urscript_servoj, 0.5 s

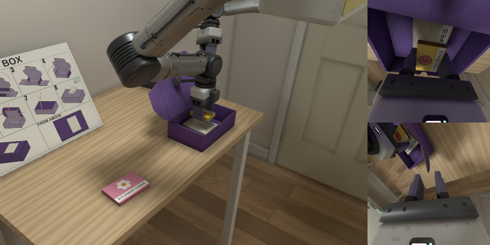R joints 44 43 -73 110 76 -74 -3, 376 -127 1001, -23 36 -90, 84 -39 -37, 28. L joints 43 22 -102 106 39 -77 96, 276 33 874, 0 -1 -100, 2 -100 1, 49. Torso joints 706. Base. Camera -238 873 1408, 50 -71 -51, -80 -60 5
servoj([0.7603, 0.7522, -1.2728, 1.9282, 1.3308, -1.2830, -0.0510]) # right
rq_move(180) # right
servoj([0.7578, 0.3870, -1.7806, 1.8492, 0.6825, -1.3513, 1.6736]) # left
rq_move(123) # left
set_torso([0.706])
set_base([0.000, 0.000, 0.0000])

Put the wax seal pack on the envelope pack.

servoj([0.7602, 0.7518, -1.2730, 1.9284, 1.3299, -1.2828, -0.0505]) # right
servoj([0.7255, 0.3629, -1.8081, 1.7396, 0.6559, -1.2682, 1.6484]) # left
rq_move(82) # left
